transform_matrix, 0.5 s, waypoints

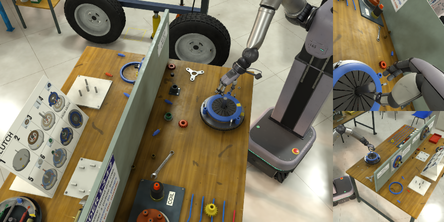R 565 -189 179, 0 0 -100, 93 -37 0, 36, tips 12 15 105, 20 63 106, 5 64 106, -8 33 55. Base. Camera 1463 281 1244, -46 -43 -78, -69 73 0
matrix: 0.370 0.929 0.000 0.565 0.929 -0.370 0.003 -0.189 0.003 -0.002 -1.000 0.179; gripper: 0.036; thumb: 0.012 0.015 0.105; index: 0.020 0.063 0.106; middle: 0.005 0.064 0.106; ring: -0.008 0.033 0.055
base: 0.000 0.000 0.000

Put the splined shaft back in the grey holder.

matrix: 0.370 0.929 -0.001 0.567 0.929 -0.370 0.003 -0.189 0.002 -0.002 -1.000 0.134; thumb: 0.012 0.015 0.104; ring: -0.008 0.034 0.055
